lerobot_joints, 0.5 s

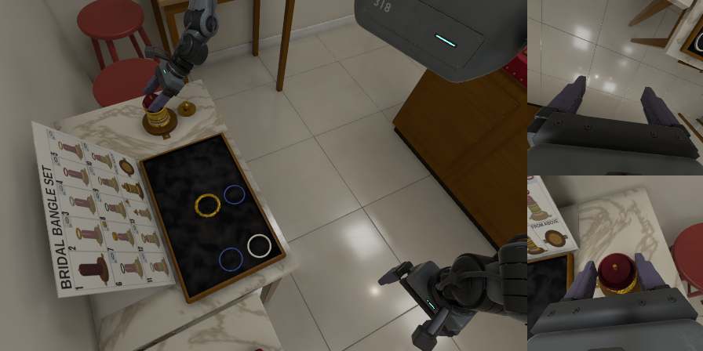R joints 22 83 -81 104 19 -34 -85, 420 -532 113, 71 -24 -66, -32 -95 0, 65. L joints 85 68 -100 121 -75 -10 -45, 376 326 228, 3 -4 -100, -12 -99 3, 94. Torso joints 634. Base. Camera 643 169 829, -37 -33 -87, -73 68 5
{"right_j1.pos": 22.0, "right_j2.pos": 83.2, "right_j3.pos": -80.7, "right_j4.pos": 104.1, "right_j5.pos": 18.5, "right_j6.pos": -33.6, "right_j7.pos": -84.9, "right_grip.pos": 69, "left_j1.pos": 84.6, "left_j2.pos": 68.4, "left_j3.pos": -100.2, "left_j4.pos": 121.4, "left_j5.pos": -75.3, "left_j6.pos": -9.7, "left_j7.pos": -45.2, "left_grip.pos": 100, "t1.pos": 634.5, "forward.pos": 0.0, "left.pos": 0.0, "turn_left.pos": 0.0}

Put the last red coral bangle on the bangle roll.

{"right_j1.pos": 21.5, "right_j2.pos": 81.7, "right_j3.pos": -80.9, "right_j4.pos": 102.4, "right_j5.pos": 19.4, "right_j6.pos": -33.2, "right_j7.pos": -85.3, "right_grip.pos": 82, "left_j1.pos": 84.6, "left_j2.pos": 68.4, "left_j3.pos": -100.2, "left_j4.pos": 121.4, "left_j5.pos": -75.3, "left_j6.pos": -9.6, "left_j7.pos": -45.2, "left_grip.pos": 100, "t1.pos": 634.5, "forward.pos": 0.1, "left.pos": -0.1, "turn_left.pos": 0.0}
